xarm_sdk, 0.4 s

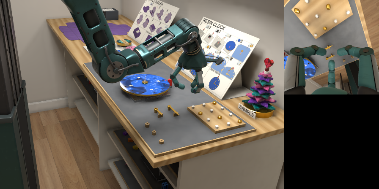R 489 142 977, 0 1 -100, -74 -67 0, 33, tips 0 -24 136, 21 12 136, -22 13 136. Base. Camera 116 -837 1467, 18 88 -45, 98 -18 4
arm.set_servo_cartesian([489.2, 142.3, 977.2, -179.7, 0.2, -48.0])
arm.set_gripper_position(188)
arm.move_thumb(0.0, -24.3, 136.3)
arm.move_index(21.2, 12.2, 136.0)
arm.move_middle(-21.8, 12.6, 136.2)
base.move(0.0, 0.0, 0.0)

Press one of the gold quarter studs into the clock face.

arm.set_servo_cartesian([538.3, 150.8, 943.7, -179.9, 0.2, -34.4])
arm.set_gripper_position(189)
arm.move_thumb(0.0, -24.6, 135.9)
arm.move_index(21.1, 12.6, 136.0)
arm.move_middle(-22.0, 12.5, 136.1)
